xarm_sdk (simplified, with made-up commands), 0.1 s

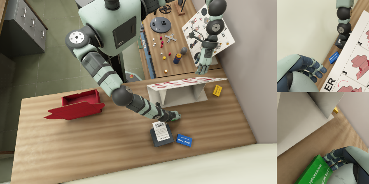R 575 -10 818, 0 0 -100, 52 86 0, 70, tips 13 -2 105, 18 80 106, 3 80 105, -11 80 102. L 486 184 1129, 1 0 -100, -66 75 -1, 50, tips 13 -8 104, 18 -71 105, 3 -71 105, -11 -71 102. Base. Camera 551 -314 1754, -26 26 -93, 68 73 2
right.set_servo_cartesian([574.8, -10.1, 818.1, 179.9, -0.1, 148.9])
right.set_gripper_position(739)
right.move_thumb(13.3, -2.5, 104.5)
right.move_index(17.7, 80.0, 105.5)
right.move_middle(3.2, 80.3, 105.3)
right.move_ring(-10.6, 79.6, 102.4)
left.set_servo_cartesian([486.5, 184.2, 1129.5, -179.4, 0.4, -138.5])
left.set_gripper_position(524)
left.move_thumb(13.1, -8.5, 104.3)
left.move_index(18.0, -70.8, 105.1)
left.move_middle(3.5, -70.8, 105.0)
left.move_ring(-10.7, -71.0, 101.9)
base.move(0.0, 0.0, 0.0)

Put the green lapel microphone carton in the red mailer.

right.set_servo_cartesian([575.0, -10.1, 836.7, 179.9, -0.1, 148.9])
right.set_gripper_position(584)
right.move_thumb(12.6, 9.5, 105.4)
right.move_index(17.6, 73.7, 106.3)
right.move_middle(3.3, 77.6, 105.3)
right.move_ring(-10.6, 77.6, 102.3)
left.set_servo_cartesian([486.4, 184.1, 1129.5, -179.5, 0.3, -138.5])
left.set_gripper_position(526)
left.move_thumb(13.1, -8.6, 103.8)
left.move_index(18.1, -71.5, 105.1)
left.move_ring(-10.8, -70.8, 101.9)
base.move(-0.1, 0.0, 0.0)
